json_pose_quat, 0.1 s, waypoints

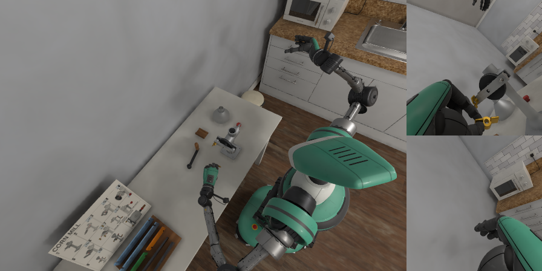R 404 -443 625, 96 6 -27, 6 -100 -2, 96, tips 15 -12 123, 21 106 124, 4 106 125, -13 107 122, -28 104 102. L 448 132 187, 40 -64 -66, -22 63 -75, 0, tips 16 -38 124, 18 -52 125, 6 -45 63, -10 -43 56, -22 -41 51. Base. Camera 157 447 1257, 38 -35 -86, -78 -62 -9
{"right": {"position": [0.404, -0.443, 0.625], "rotation": [0.028, -0.796, -0.017, -0.604], "gripper": 0.096, "thumb": [0.015, -0.012, 0.123], "index": [0.021, 0.106, 0.124], "middle": [0.004, 0.106, 0.125], "ring": [-0.013, 0.107, 0.122], "little": [-0.028, 0.104, 0.102]}, "left": {"position": [0.448, 0.132, 0.187], "rotation": [0.142, -0.185, 0.891, -0.389], "gripper": 0.000, "thumb": [0.016, -0.038, 0.124], "index": [0.018, -0.052, 0.125], "middle": [0.006, -0.045, 0.063], "ring": [-0.010, -0.043, 0.056], "little": [-0.022, -0.041, 0.051]}, "base": [0.000, 0.000, 0.000]}

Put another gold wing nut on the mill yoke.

{"left": {"position": [0.445, 0.132, 0.195], "rotation": [0.167, -0.065, 0.901, -0.395], "thumb": [0.018, -0.048, 0.121], "index": [0.018, -0.042, 0.122], "middle": [0.007, -0.045, 0.063], "ring": [-0.011, -0.042, 0.056], "little": [-0.021, -0.041, 0.052]}, "base": [0.000, 0.000, 0.001]}
